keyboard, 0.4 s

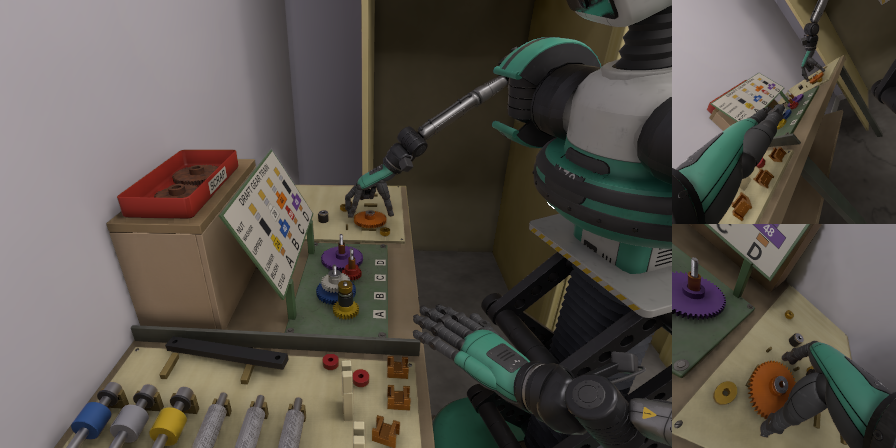R 78 511 1028, -1 100 0, -99 -1 10, 96, tips 14 -9 124, 24 100 126, 6 103 126, -10 40 66, -22 39 59. L 178 497 445, -23 88 41, 46 47 -75, 30, tips 55 -104 74, 27 -144 97, 4 -153 102, -17 -145 98, -40 -122 85. Base. Camera 547, -2 47 88, 100 3 0

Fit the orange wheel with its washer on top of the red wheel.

R> a1 f13 L> x1
